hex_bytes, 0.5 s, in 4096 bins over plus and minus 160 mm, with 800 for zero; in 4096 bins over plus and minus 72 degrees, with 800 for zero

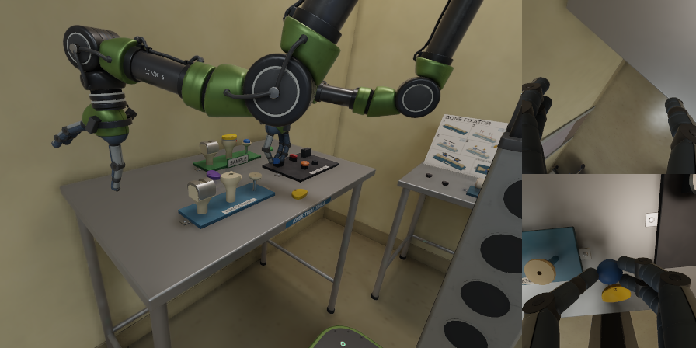R 65 290 843, 2 100 2, 69 -3 73, 21, tips 0 -20 145, 12 18 147, -12 19 146. L -359 221 546, -54 83 15, 80 56 -22, 126, tips 0 75 145, 12 -74 147, -12 -74 147. Base. Camera 1240, 2 38 92, 100 -6 0

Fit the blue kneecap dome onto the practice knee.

7E44697E8800800800F288008008008008008008008008007FD7FF804800800800000800800800800800800800800800800800800
